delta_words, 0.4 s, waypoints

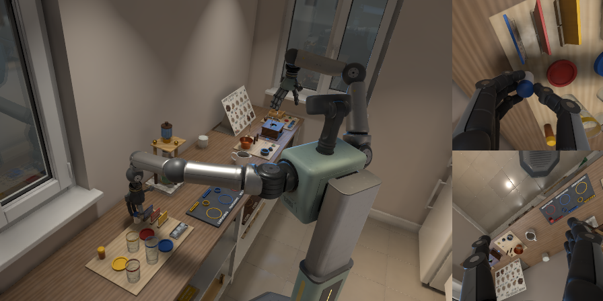R 368 636 1563, 0 100 0, -87 0 -50, 126, tips 0 -75 145, 23 74 147, 0 74 147, -23 74 147. L -336 1111 1184, 0 100 -1, 63 -1 -77, 23, tips 0 17 144, 23 -13 144, 0 -24 147, -23 -13 145. Base. Camera 1198, 5 52 85, 100 -9 0

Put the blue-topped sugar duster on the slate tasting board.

R right 0 tipaway 0 L up 8 tipaway 0 close 14t500495499i500499501m500510497r500499500 B500499500
